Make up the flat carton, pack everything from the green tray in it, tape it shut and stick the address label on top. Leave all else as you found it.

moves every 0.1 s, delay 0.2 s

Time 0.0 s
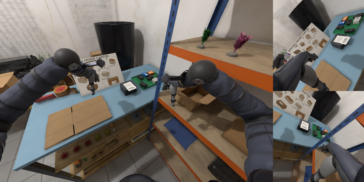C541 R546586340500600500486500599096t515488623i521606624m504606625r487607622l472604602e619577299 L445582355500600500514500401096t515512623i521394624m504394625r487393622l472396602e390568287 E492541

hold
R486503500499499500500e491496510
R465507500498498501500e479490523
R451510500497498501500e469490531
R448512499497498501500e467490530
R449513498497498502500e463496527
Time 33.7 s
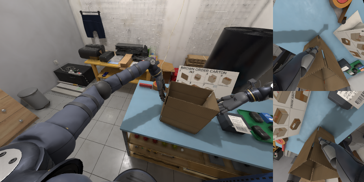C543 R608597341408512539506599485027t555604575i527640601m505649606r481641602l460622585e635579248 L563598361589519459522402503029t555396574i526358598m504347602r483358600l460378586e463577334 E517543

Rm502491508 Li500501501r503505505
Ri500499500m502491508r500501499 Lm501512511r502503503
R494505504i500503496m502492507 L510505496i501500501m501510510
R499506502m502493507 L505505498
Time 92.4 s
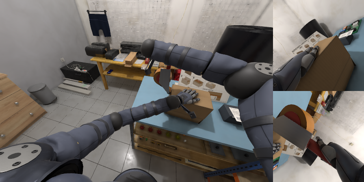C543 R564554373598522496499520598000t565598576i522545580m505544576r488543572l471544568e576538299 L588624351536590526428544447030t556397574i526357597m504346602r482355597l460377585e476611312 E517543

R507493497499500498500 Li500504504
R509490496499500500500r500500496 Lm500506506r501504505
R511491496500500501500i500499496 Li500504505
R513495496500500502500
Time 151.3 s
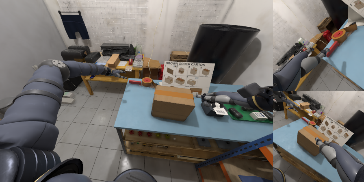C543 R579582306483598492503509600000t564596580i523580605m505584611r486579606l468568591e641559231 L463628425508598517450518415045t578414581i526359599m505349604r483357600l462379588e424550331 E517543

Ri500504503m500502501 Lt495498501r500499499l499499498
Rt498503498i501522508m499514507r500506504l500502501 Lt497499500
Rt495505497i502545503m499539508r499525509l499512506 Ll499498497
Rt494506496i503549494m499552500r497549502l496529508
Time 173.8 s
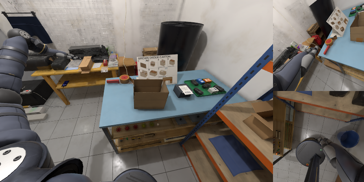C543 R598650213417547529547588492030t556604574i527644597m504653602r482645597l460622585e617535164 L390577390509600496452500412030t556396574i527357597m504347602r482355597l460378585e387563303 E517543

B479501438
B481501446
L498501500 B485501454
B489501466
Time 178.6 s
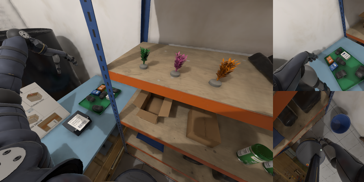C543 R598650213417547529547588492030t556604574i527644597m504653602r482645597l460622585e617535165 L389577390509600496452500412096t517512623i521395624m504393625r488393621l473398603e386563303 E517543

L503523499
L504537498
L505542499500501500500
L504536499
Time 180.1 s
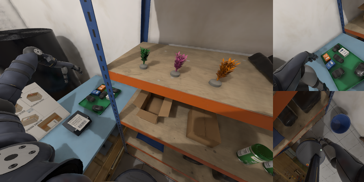C543 R598650213417547529547588492030t556604574i527644597m504653602r482645597l460622585e617535164 L392596389509600495451500413096t515512623i521395624m504393625r488393621l472396602e382568296 E517543

L505520504496500500500t500488502i500517502m500512500r500513500l500509505
L508533506493499501500t500489501i500514501m500512500r500512500l500509505
L511542507491499502500t500489500i500510500m500512500r500512500l500510504
L512546507491499501500t500491500i500502500m500511500r500506500l500509503
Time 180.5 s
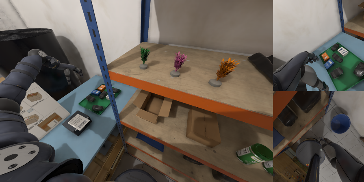C543 R598650214417547529547588492030t556604574i527644597m504653602r482645597l460622585e617535165 L393602391509599491452496413083t515504625i521408626m504403625r488403621l472402606e384570298 E517543

L511544507492499501500t500492500i500503500m500505500r500505500
L509535506493499502500t500497500m500504500r500504500
L506524504495500502500t500498500
L503512501i500499500m500501500
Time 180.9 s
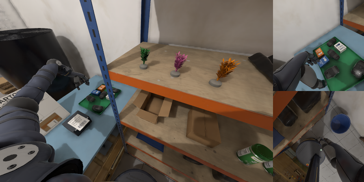C543 R598650213417547529547588492030t556604574i527644597m504653602r482645597l460622585e617535164 L398621393507597478453484413064t515493625i521414626m504414625r488412621l473416611e391576305 E517543

L501503500500500500500t500492500i500503500m500502500
Lt500500499i501500500m500501500
Lt500492499i500505499m500503499
L500501500t500503500i500500499m500499500
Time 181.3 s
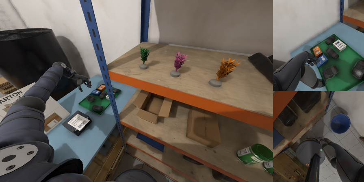C543 R598650213417547529547588492030t556604574i527644597m504653602r482645597l460622585e617535165 L399626394506597475453480414058t515489625i521416626m504416626r488415621l473416611e395578309 E517543

L502507498i500499500
L504515496
L505524494
L506530492500501500500e496508492
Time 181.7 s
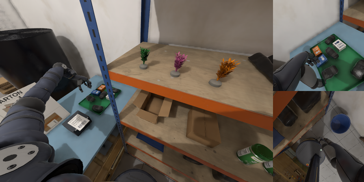C543 R598650213417547529547588492030t556604574i527644597m504653602r482645597l460622585e617535164 L399627393506597475453481414058t515489625i521417625m504416625r488415621l473416611e394579308 E517543

L507532492
L506530493
L505527496
L502523498
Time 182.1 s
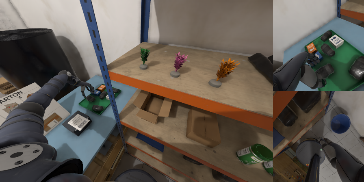C543 R598650213417547529547588492030t556604574i527644597m504653602r482645597l460622585e617535165 L402640390506597475453480414060t515491625i521416626m504415625r488415621l473416611e393583305 E517543

L501517499
L500518498
L499518498m499498501r499499500
hold
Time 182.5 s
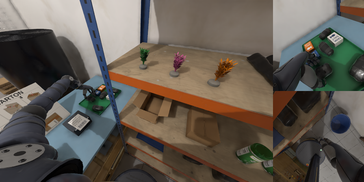C543 R598651214417547529547588492030t556604574i527644597m504653602r482645597l460622585e616535166 L403647391507597478453484413059t515491625i521416626m505417625r488416621l473416611e393587305 E517543

Lm498497501
Lm498496502r499498501
Lt500497500i500504500m499502501r499504501l500497499
Lt500496500m499504501r500505500l500498499
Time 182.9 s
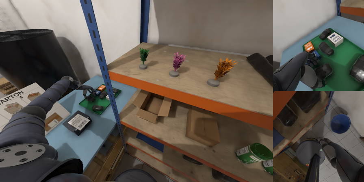C543 R598651214417547529547588492030t556604574i527644597m504653602r482645597l460622585e616535166 L403647391507598480453486413059t515491625i521416626m505418624r488417621l473416611e393587304 E517543

Lt500496500i500505500r500505500l499498499
Lt500496500i500505500m499503501r500505500l499497498
Lt500496500i500505500m499503501r500505500l499497498
Lt500496500i500505500m499503501r500505500l499496498
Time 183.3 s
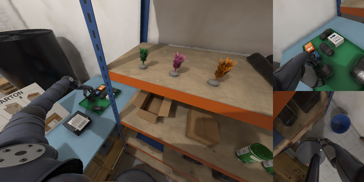C543 R598651214417547529546588492030t556604574i527644597m504653602r482645597l460622585e616535166 L403647391507598480453486413051t515487625i521421626m505422624r488422622l473418611e393587304 E517543

Lt500496500i500505500m499503501r500505500l499492498
Lt500495500i500506500m499502501r500505500
Lt499495500i500506500m499503501r500505500
L500515498494501500500t499495500i500506500m500504501r500505500
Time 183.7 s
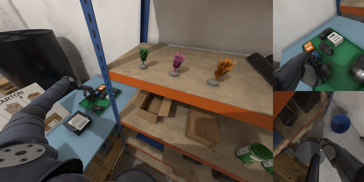C543 R598651214417547529546588492030t556604574i527644597m504653602r482645597l460622585e616535166 L403648391506598480453485413041t516483625i521426626m505428624r488428622l474419611e393587304 E517543

Lt499500500i500503500m500505500r500505500
Lt500498500m500501500r500501500l498499500
Lt500490498i500505499m500502499r500502499l498500500
Lr500502499
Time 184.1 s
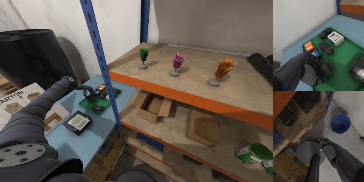C543 R598651214417547529547588492030t556604574i527644597m504653602r482645597l460622585e616535166 L403648391505598480453485413035t515481625i521431626m504431626r488432622l475410609e393587304 E517543

Li500505498r500502499
L501514498r500501500l498501501
Li500505499l498502501
Ll498501501
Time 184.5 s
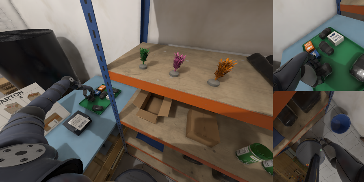C543 R598651214417547529547588492030t556604574i527644597m504653602r482645597l460622585e616535166 L403648391505598480453485413034t516481625i521432626m504431625r488432622l475409608e393587304 E517543

hold
hold
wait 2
L501513498
L501506498
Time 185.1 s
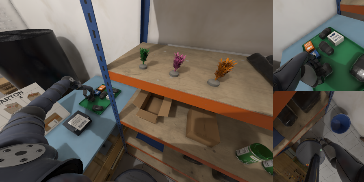C543 R598651214417547529547588492030t556604574i527644597m504653602r482645597l460622585e616535166 L403648391505598480453485413034t516481625i521432626m504431625r488432622l475410609e393587304 E517543

L501497498
L500481498
L500464497m500502499r500502499l500499500
L499453494498502500500t500495499i500503499m500502499l499498499
L499451492498503501500t500496500i500503500m500502500
